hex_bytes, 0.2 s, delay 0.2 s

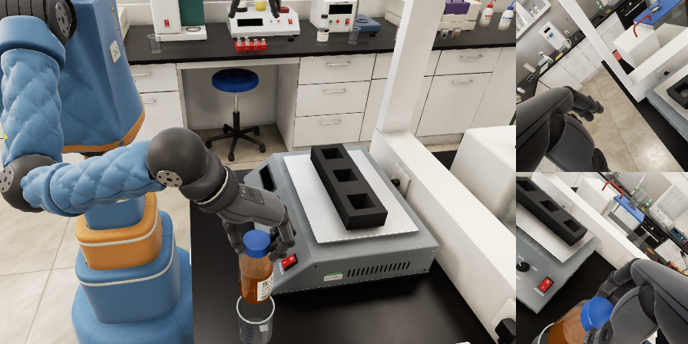R 4 437 401, 0 100 0, 97 0 23, 35, tips 17 19 123, 26 72 125, 6 70 125, -14 65 121. L -8 228 1030, 0 100 0, -99 0 -17, 96, tips 17 13 122, 29 -106 123, 6 -107 125, -18 -107 121. Camera 1505, 1 59 81, 100 -1 0

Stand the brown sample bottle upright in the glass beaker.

7F780383E8037F1801C9A800800800800800800800800800800800800800800800800800800000800800800800800800800800800800800800
